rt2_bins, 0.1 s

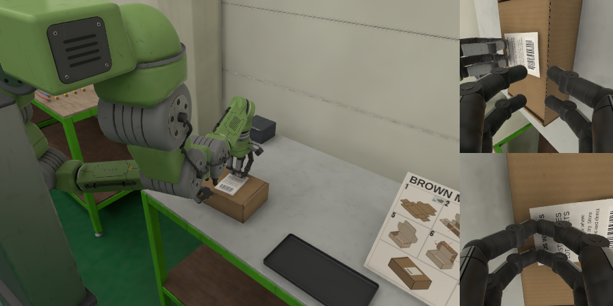R 581 -25 889, 2 0 -100, -100 0 -2, 0, tips 19 -4 143, 18 6 144, -18 6 143, -18 -5 144. L 407 -21 935, 76 0 -65, -65 1 -76, 19, tips 19 18 146, 18 -17 146, -18 -19 147, -18 18 146. Base. Camera -230 -596 1614, 67 51 -54, 61 -79 0

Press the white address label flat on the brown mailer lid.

0 127 128 134 128 128 128 255 128 128 128 128 128 128 128 128 128 128 128 128 128 142 131 136 132 121 216 128 128 128 128 128 128 128 128 128 128 128 128 128 128 128
